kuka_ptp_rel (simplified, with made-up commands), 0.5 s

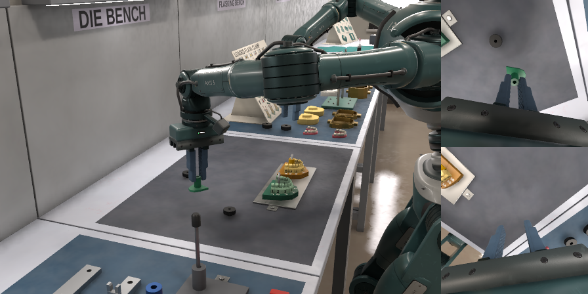R joints 115 45 -126 117 -82 66 6, 399 -194 977, 0 0 -100, 86 -52 0, 36. L joints 92 51 -103 91 91 -78 -2, 500 287 951, 1 0 -100, 66 75 1, 14. Torso joints 443. Base. Camera 100 1180 1355, 34 -88 -33, -93 -36 -1

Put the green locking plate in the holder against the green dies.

R: PTP_REL {A1 0.81, A2 0.25, A3 0.41, A4 0.13, A5 0.86, A6 0.77, A7 -0.33}
L: PTP_REL {A1 4.41, A2 0.06, A3 -0.34, A4 19.90, A5 -0.17, A6 -2.10, A7 73.82}
L: GRIP(0.0)
SET_torso({t1 -6.8})
